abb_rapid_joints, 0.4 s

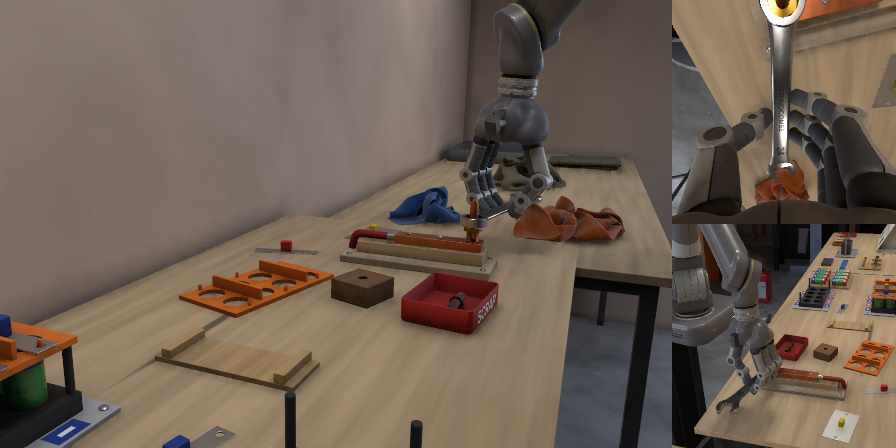R joints 44 13 11 117 -16 54 -41, 451 -266 87, 7 -3 -100, 99 -10 7, 19, tips 0 -26 175, 30 15 178, 0 16 178, -30 17 178. Torso joints 677. Camera 158 736 286, 51 -83 -23, -85 -53 1
MoveAbsJ [44.3,12.8,10.6,116.7,-16.3,54.2,-41.1], vmax, fine, tool0;
g_MoveTo 19.2;
Set_thumb [0.0,-26.4,175.3];
Set_index [30.3,15.2,177.8];
Set_middle [0.0,16.1,178.4];
Set_ring [-30.3,17.1,178.4];
Set_torso [677.2];

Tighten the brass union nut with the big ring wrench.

MoveAbsJ [43.4,10.2,8.6,120.0,-16.3,53.9,-31.3], vmax, fine, tool0;
g_MoveTo 4.2;
Set_thumb [0.0,-6.2,167.8];
Set_index [30.3,6.0,174.5];
Set_middle [0.0,5.5,174.6];
Set_ring [-30.3,2.0,171.4];
